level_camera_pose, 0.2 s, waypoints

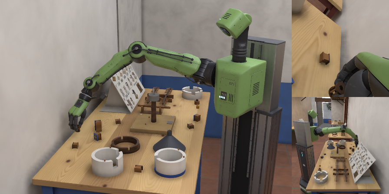R -343 784 1756, -14 99 8, -51 0 -86, 15, tips 15 32 124, 23 63 126, 6 60 124, -10 42 57. Base. Camera 1643, 0 34 94, 100 0 0
R414696689486599508449500414015t500500500i500500500m500500500r500500500 B500500500

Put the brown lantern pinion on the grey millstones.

R414690689485599509449500414000t501509497i500494498m500497499r500501499
